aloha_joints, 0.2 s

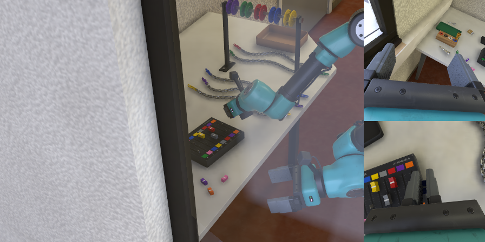R joints -7 67 78 -104 43 -60, 881 -152 88, 63 -38 -68, -52 -85 0, 11. L joints 8 20 130 12 -52 154, 589 407 286, 94 22 -26, 23 -97 0, 94. Camera 344 1429 1261, 34 -74 -58, -93 -36 -8
[0.139, 0.353, 2.275, 0.206, -0.899, 2.694, 1.00, -0.115, 1.169, 1.357, -1.812, 0.746, -1.055, 0.11]

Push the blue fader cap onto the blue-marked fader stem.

[0.140, 0.353, 2.275, 0.205, -0.899, 2.695, 1.00, -0.174, 1.204, 1.311, -1.787, 0.740, -1.090, 0.00]
